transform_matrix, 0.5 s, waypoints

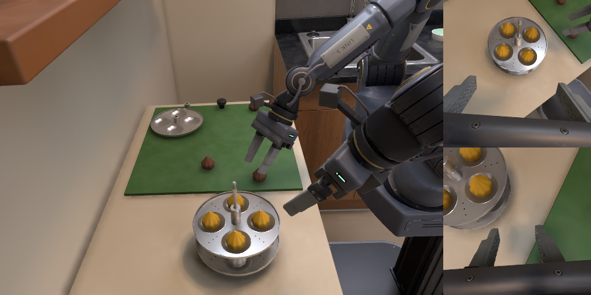R 455 111 128, 48 29 -83, 51 -86 -1, 49. L 381 370 283, 44 -37 -82, -64 -77 0, 110. Base. Camera 496 783 659, 5 -81 -58, -100 -2 -6
right matrix: 0.717 0.508 0.477 0.455 0.416 -0.861 0.292 0.111 0.559 -0.011 -0.829 0.128; gripper: 0.049
left matrix: 0.628 -0.641 0.441 0.381 -0.526 -0.768 -0.366 0.370 0.573 -0.003 -0.819 0.283; gripper: 0.110
base: 0.000 0.000 0.000

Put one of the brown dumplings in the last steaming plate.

right matrix: 0.804 0.364 0.470 0.441 0.315 -0.931 0.183 0.036 0.505 0.001 -0.863 0.086
left matrix: 0.628 -0.641 0.441 0.382 -0.526 -0.768 -0.365 0.370 0.573 -0.003 -0.820 0.283
